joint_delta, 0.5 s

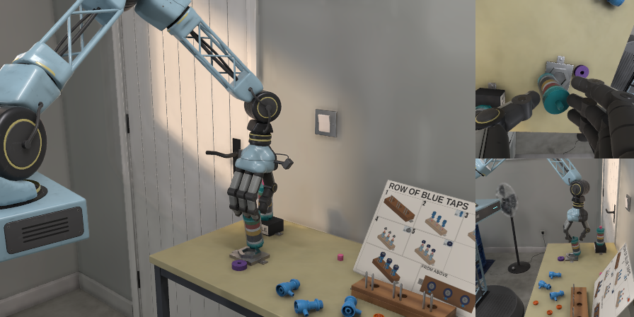R joints -28 49 -33 100 34 48 144, 713 45 868, -11 0 -99, -97 -22 11, 42, tips 0 -36 176, 30 34 178, 0 30 177, -30 34 179. Torso joints 523. Camera -224 -1079 1387, 60 76 -25, 78 -62 -2

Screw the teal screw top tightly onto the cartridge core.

R506510502483498517502501t500499500i500500500m500501501r500500500
